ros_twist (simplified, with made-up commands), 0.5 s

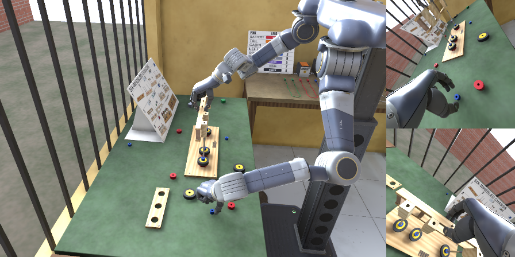R 486 11 220, 3 0 -100, 100 2 3, 15, tips 16 31 124, 24 61 126, 6 60 125, -10 43 56, -22 41 51. L 415 366 38, 3 -4 -100, -50 86 -5, 34, tips 15 -22 124, 24 -71 125, 6 -71 125, -10 -40 66, -21 -39 60. Base. Camera 424 1051 776, 8 -84 -53, -99 -10 1

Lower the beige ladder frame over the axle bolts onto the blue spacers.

right_twist: {linear: {x: 0.000, y: 0.001, z: 0.000}, angular: {x: -0.02, y: 0.00, z: -0.05}}
right_gripper: {position: 0.000}
right_thumb: {thumb_x: 0.000, thumb_y: 0.000, thumb_z: 0.000}
right_index: {index_x: 0.000, index_y: -0.001, index_z: -0.002}
right_middle: {middle_x: 0.000, middle_y: 0.000, middle_z: 0.000}
right_ring: {ring_x: 0.000, ring_y: 0.000, ring_z: 0.000}
right_little: {little_x: 0.000, little_y: 0.000, little_z: 0.000}
left_twist: {linear: {x: 0.000, y: 0.000, z: 0.000}, angular: {x: 0.00, y: 0.00, z: 0.00}}
left_gripper: {position: 0.034}
left_thumb: {thumb_x: 0.000, thumb_y: 0.000, thumb_z: 0.000}
left_index: {index_x: 0.000, index_y: 0.000, index_z: 0.000}
left_middle: {middle_x: 0.000, middle_y: 0.000, middle_z: 0.000}
left_ring: {ring_x: 0.000, ring_y: 0.000, ring_z: 0.000}
left_little: {little_x: 0.000, little_y: 0.000, little_z: 0.000}
cmd_vel: {linear: {x: 0.000, y: 0.000}, angular: {z: 0.000}}
